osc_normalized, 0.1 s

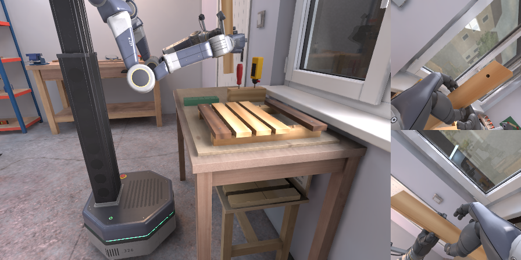R 564 -40 1080, 0 100 0, 100 0 9, 68, tips 15 6 124, 24 88 125, 6 88 126, -10 40 66, -21 40 59. L 562 6 1117, 0 -100 0, -100 0 -9, 43, tips 15 -17 124, 24 -75 125, 6 -75 125, -10 -43 56, -22 -42 51. Base. Camera 249 -1036 1065, 13 91 -39, 99 -15 -2

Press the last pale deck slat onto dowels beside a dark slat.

[0.000, 0.000, 0.000, 0.000, 0.000, 0.000, -0.41, 0.000, 0.000, 0.000, 0.000, 0.000, 0.000, 0.000, 0.000, 0.000, 0.000, 0.000, 0.000, 0.000, 0.000, 0.000, 0.000, 0.000, 0.000, 0.000, 0.000, 0.000, 0.41, 0.000, 0.000, 0.000, 0.000, 0.000, 0.000, 0.000, 0.000, 0.000, 0.000, 0.000, 0.000, 0.000, 0.000, 0.000, 0.000, 0.000, 0.000]
